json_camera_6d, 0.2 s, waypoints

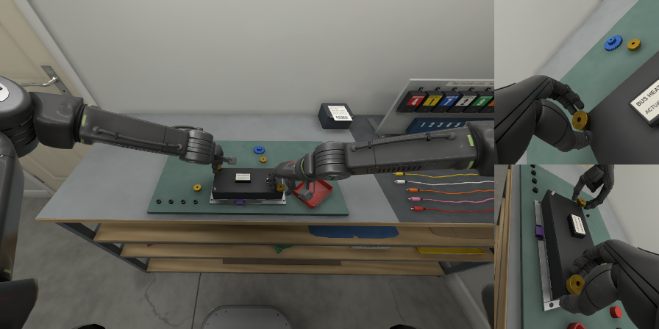R 101 72 565, 2 67 74, -74 -49 46, 32, tips 13 17 105, 20 62 105, 5 62 106, -9 35 53, -18 32 48. L -96 8 616, -1 67 74, -5 74 -67, 31, tips 12 -18 104, 20 -61 105, 6 -61 105, -8 -34 53, -18 -33 48. Base. Head 0 49. Camera 562, 0 -66 -75
{"right": {"position": [0.101, 0.072, 0.565], "rotation": [-0.668, 0.559, -0.492, -0.744, -0.486, 0.459], "gripper": 0.032, "thumb": [0.013, 0.017, 0.105], "index": [0.020, 0.062, 0.105], "middle": [0.005, 0.062, 0.106], "ring": [-0.009, 0.035, 0.053], "little": [-0.018, 0.032, 0.048]}, "left": {"position": [-0.096, 0.008, 0.616], "rotation": [0.999, 0.046, -0.030, -0.054, 0.743, -0.667], "gripper": 0.031, "thumb": [0.012, -0.018, 0.104], "index": [0.020, -0.061, 0.105], "middle": [0.006, -0.061, 0.105], "ring": [-0.008, -0.034, 0.053], "little": [-0.018, -0.033, 0.048]}, "base": [0.000, 0.000, 0.000], "head": [0.001, 0.850]}

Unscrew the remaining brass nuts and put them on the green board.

{"right": {"position": [0.101, 0.067, 0.566], "rotation": [-1.000, 0.009, -0.012, -0.015, -0.755, 0.656], "gripper": 0.031, "thumb": [0.013, 0.017, 0.105], "index": [0.020, 0.062, 0.105], "middle": [0.005, 0.061, 0.106], "ring": [-0.009, 0.034, 0.054], "little": [-0.017, 0.032, 0.049]}, "left": {"position": [-0.098, 0.008, 0.617], "rotation": [0.651, 0.570, -0.501, -0.759, 0.486, -0.433], "gripper": 0.031, "thumb": [0.012, -0.017, 0.104], "index": [0.020, -0.060, 0.105], "middle": [0.006, -0.060, 0.105], "ring": [-0.008, -0.034, 0.053], "little": [-0.018, -0.034, 0.048]}, "base": [0.000, 0.000, 0.000], "head": [-0.015, 0.850]}
